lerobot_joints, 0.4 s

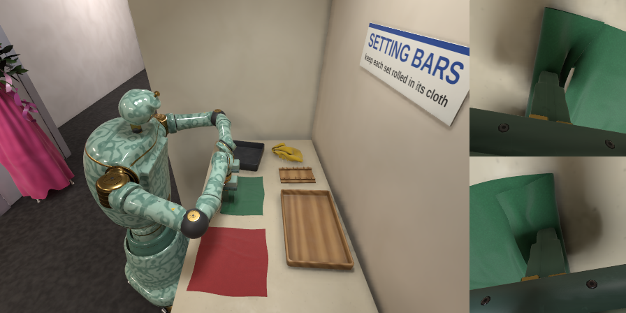R joints 92 24 -80 108 124 -121 37, 459 -63 28, 0 0 -100, -100 4 0, 0. L joints 100 23 -90 106 -127 109 136, 464 55 28, -1 -1 -100, 100 -3 -1, 0. Torso joints 226. Base. Camera 577 -816 786, -7 82 -57, 100 5 -5
{"right_j1.pos": 92.1, "right_j2.pos": 24.0, "right_j3.pos": -80.5, "right_j4.pos": 107.9, "right_j5.pos": 123.7, "right_j6.pos": -121.4, "right_j7.pos": 36.7, "right_grip.pos": 0, "left_j1.pos": 100.4, "left_j2.pos": 23.3, "left_j3.pos": -89.9, "left_j4.pos": 105.8, "left_j5.pos": -126.9, "left_j6.pos": 108.6, "left_j7.pos": 136.1, "left_grip.pos": 0, "t1.pos": 225.5, "forward.pos": 0.0, "left.pos": 0.0, "turn_left.pos": 0.0}

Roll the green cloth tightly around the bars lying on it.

{"right_j1.pos": 91.7, "right_j2.pos": 23.6, "right_j3.pos": -80.1, "right_j4.pos": 105.8, "right_j5.pos": 123.1, "right_j6.pos": -121.5, "right_j7.pos": 34.9, "right_grip.pos": 0, "left_j1.pos": 100.5, "left_j2.pos": 23.0, "left_j3.pos": -90.1, "left_j4.pos": 103.8, "left_j5.pos": -126.7, "left_j6.pos": 108.2, "left_j7.pos": 134.6, "left_grip.pos": 0, "t1.pos": 225.3, "forward.pos": -0.2, "left.pos": 0.1, "turn_left.pos": 0.0}
